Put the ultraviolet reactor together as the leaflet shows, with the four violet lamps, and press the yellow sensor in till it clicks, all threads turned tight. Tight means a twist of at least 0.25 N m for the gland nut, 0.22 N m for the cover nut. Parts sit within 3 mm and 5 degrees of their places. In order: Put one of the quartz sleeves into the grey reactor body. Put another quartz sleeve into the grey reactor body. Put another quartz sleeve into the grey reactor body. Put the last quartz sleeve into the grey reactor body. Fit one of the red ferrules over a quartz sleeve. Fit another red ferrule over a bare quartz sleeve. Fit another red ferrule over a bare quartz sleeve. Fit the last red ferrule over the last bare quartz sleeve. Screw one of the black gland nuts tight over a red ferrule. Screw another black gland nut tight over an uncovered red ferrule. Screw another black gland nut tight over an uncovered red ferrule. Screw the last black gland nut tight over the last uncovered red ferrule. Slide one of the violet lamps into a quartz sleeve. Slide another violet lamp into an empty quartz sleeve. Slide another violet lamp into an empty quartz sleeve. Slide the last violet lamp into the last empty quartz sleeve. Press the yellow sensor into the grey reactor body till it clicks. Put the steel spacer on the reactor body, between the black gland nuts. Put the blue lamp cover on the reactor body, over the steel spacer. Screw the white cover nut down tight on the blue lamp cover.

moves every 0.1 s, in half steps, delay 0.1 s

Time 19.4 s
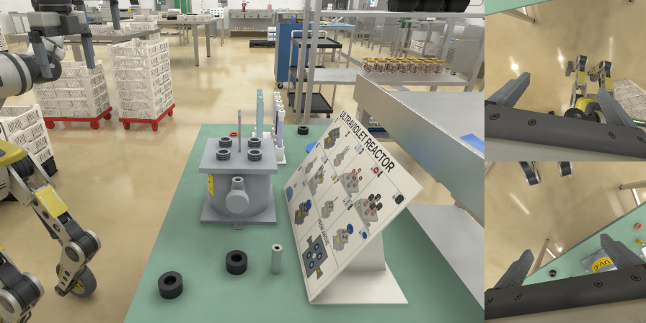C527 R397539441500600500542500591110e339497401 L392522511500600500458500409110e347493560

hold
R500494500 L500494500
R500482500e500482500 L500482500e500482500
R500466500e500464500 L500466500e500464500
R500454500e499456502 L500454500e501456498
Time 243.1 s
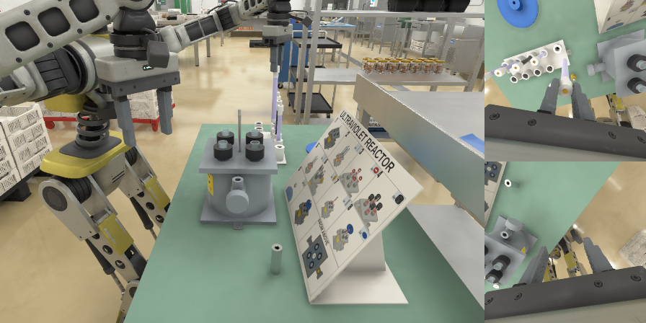C527 R461551370500600500433500426058e402525339 L524547499500600500448500415022e487514558

L419444434500494500500e496450470
L419454428499490502500e495444461
L422462418499486502500e498448449
L429468410499482502500e503452434
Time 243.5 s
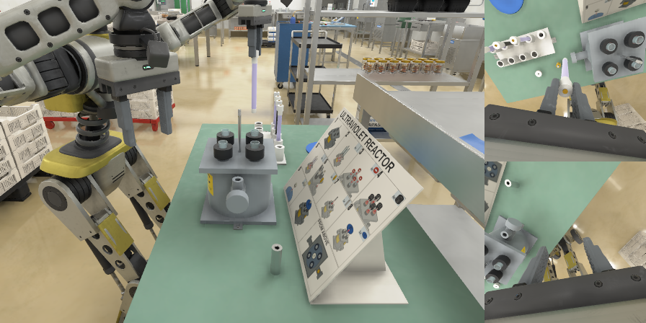C527 R461551370500600500433500426058e402525339 L506535484500600500453500412022e486503551

L440478399500482500500e505456420
L450486393498480499500e502462409
L462496389498480499500e500470402
L472504385498480501500e498478395
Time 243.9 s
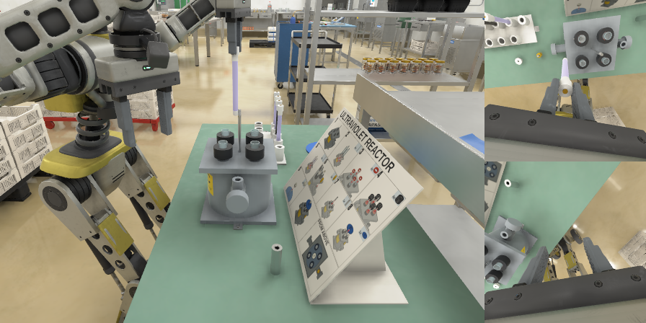C527 R461551370500600500433500426058e402525339 L495531464500600501464501407022e487493534

L478508383498482501500
L484510387498486499500
L488510409500490500500
L490506435500492500500
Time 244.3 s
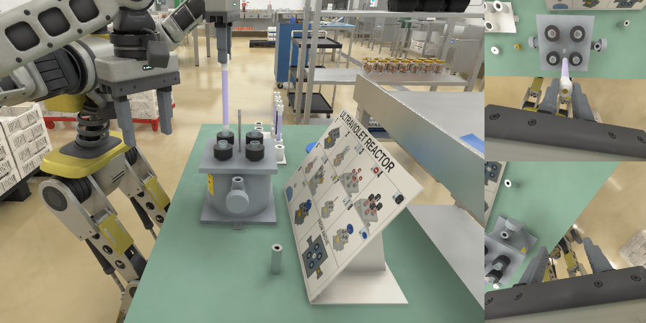C527 R461551370500600500433500426058e402525339 L489532436500600501478501402022e485490510

L496504463498496499500
hold
hold
hold
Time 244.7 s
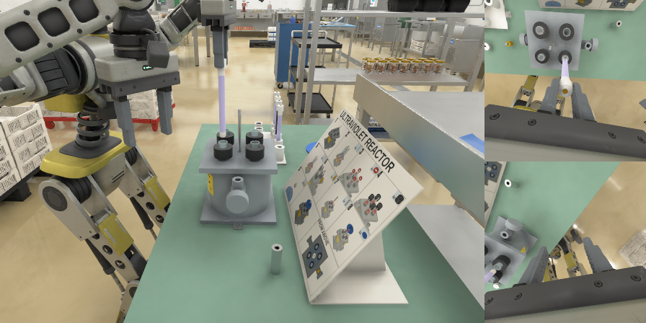C527 R461551370500600500433500426058e402525339 L488533430500600500481500402021e484491500

L500516500
L500532500
L502544501e509508505
L500550500
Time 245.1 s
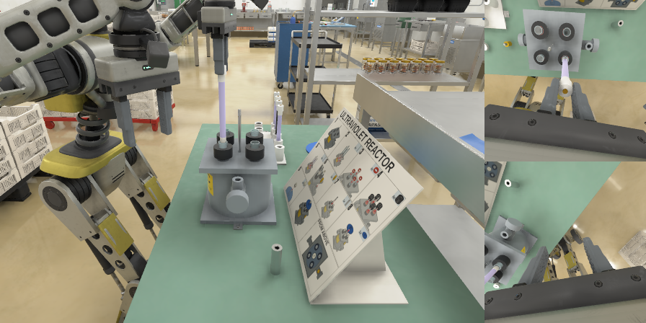C527 R461551370500600500433500426058e402525339 L488537430500600500481500402021e485492501

L498570499
L500592500
L502600501
L500598500
